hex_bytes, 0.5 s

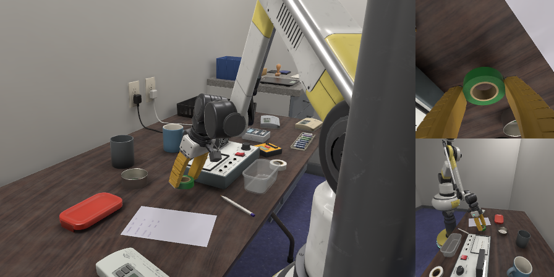R -61 470 953, -29 92 27, -68 0 -73, 55. Camera 1260, 1 33 94, 100 -2 0

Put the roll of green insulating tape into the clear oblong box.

89D45647678481970198F
